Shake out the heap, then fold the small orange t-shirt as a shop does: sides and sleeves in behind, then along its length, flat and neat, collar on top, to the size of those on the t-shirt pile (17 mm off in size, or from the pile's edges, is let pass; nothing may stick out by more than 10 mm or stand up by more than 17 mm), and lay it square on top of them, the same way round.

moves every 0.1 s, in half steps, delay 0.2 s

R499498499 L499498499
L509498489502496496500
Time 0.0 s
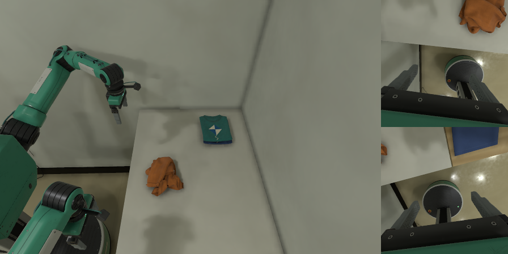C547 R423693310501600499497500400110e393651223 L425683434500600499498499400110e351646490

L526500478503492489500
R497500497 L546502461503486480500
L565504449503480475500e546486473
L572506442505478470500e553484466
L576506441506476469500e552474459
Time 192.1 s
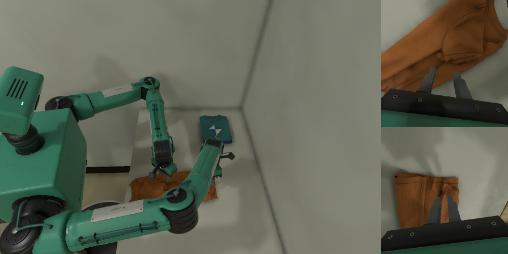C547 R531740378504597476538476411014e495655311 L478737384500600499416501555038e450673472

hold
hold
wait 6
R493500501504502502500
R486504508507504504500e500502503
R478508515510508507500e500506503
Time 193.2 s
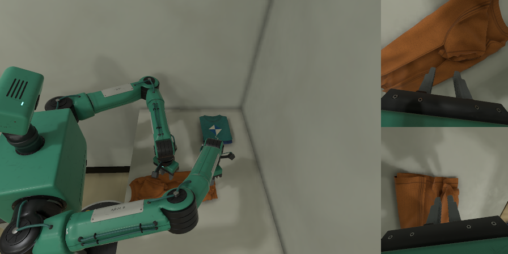C547 R531740378503597476538476411014e495655310 L479737384500600499416501554038e450673472

R471510522514512512500e501512501 L497500500
R464512529521516516500e503516494
R458510537524520519500e502516490
R451508544525524523500e502518493
R445504553529530528500e503524489
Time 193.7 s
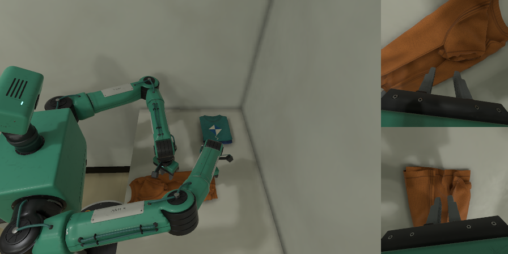C547 R524743384491599490530493405014e495656309 L479737384500600499416501554038e450673473

R442498558532536530500e505526487
R443488562533540535500e505530485 L499498499
R446476568533544540500e502530482
R452468571532550545500e503532480
R459456573533554549500e503534480
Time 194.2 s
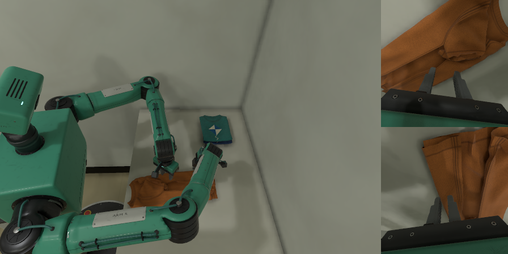C547 R510743400466591524496524403014e496662305 L479737384500600499416501554038e450673473

R472446572531560553500e502534476
R487438568528564559500e502538476
R504434562527566566500e500536477
R523434553523568570500e499538473
R542432541520568575500e498538472
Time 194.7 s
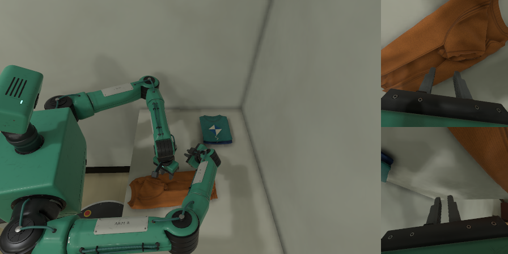C547 R502730420455557569433530432014e497669298 L478737384500600499416501554038e450673473

R556444527517568581500e496542470
R569456514514570584500e496542473
R578474500509568588500e495540472
R581490486507564591500e495536474
R581510475504562593500e492538472
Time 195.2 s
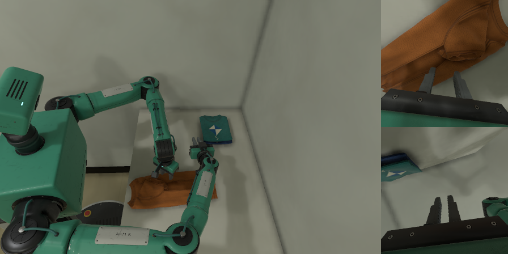C547 R517716428484520597405471490014e496678290 L479737384500600499416501554038e450673473

R576530463502560595500e492534472
R567546455498558593500
R556560449492556593500
R546568444488554592500
R532574441483552589500e499498490
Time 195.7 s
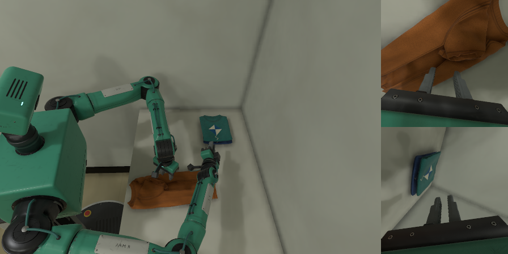C547 R537723420524523594469410530014e494686282 L479737384500600500416501554038e450673473

R523574437474552583500e502486496
R510568435469546574500e507470507
R503552434465542564500e508460511
R496536432463538554500e510454516
R493522432464536546500e508456517
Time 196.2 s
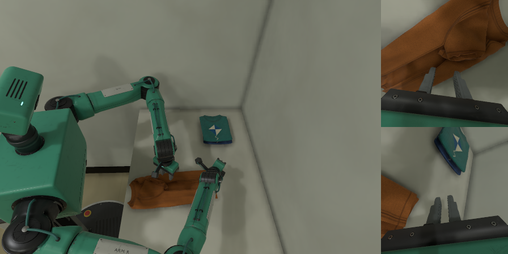C547 R545742403532564570556428541014e495681281 L479737384500600500416501554038e450673473

R492510433464532540500e507456519
R489500436465530536500e505456520
R484492440470528532500e504460516
R483486444471524528500e503466514
R484484452475520524500e504472516
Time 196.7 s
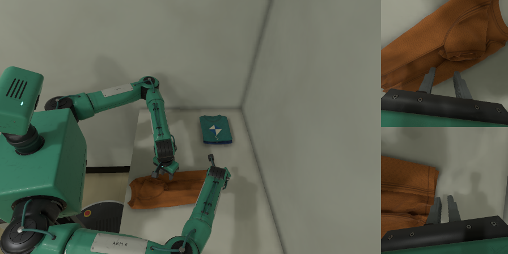C547 R543747384517592536590470533014e496668283 L479737384500600500416501554038e450673472

R484480460478518521500e501474516
R484480466480516517500e501480516
R486484471484512512500e501486513
R491488479488508511500e500488511
R495488486493506507500
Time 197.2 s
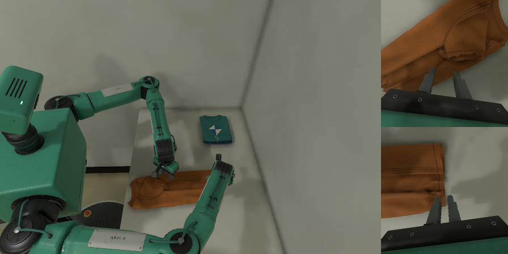C547 R539743373502599515598495518014e497661285 L479737384500600500416501554038e450673472

R495494491
R496496496
R499496499499500501500
hold
hold
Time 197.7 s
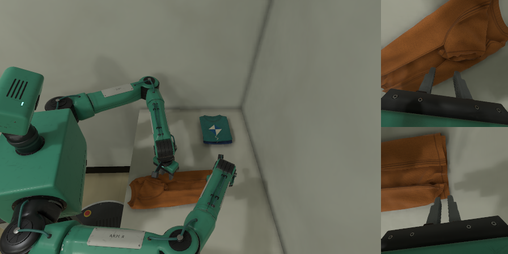C547 R538741370499599510599500515014e497659286 L479737384500600500416501554038e450673473

R497500500
hold
hold
R497498500
hold
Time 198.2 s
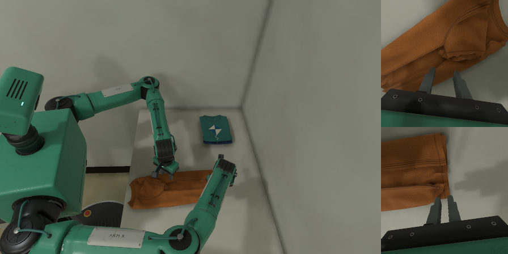C547 R538741370498599510599501515014e497660286 L479737384500600500416501554038e450673473

hold
R497498500500500500532 L501498501500498500508
R499500501 L514498509500492500500
R500502500 L529498516499484501500
R500504500499500501500 L546498522496476501500
R501506501498500504500 L557498525496470501500
R500506503 L566498525496466501500e500500500
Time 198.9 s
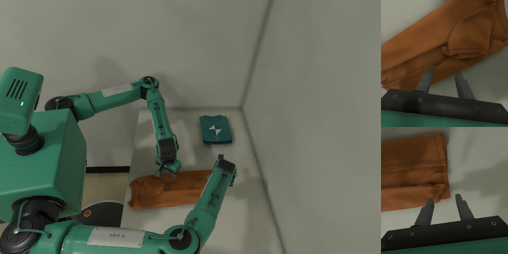C547 R538742370498599510599501515046e497660286 L483737387500600499411500547046e449673474

R501506501498500504500 L572498526496464501500e506498492
R501506499498498504500 L573496524496464501500
R500506500498498504500 L573498521496466501500
R501504501500500503500 L576498519496468501500
R501504501501500504500 L577500517497470503500
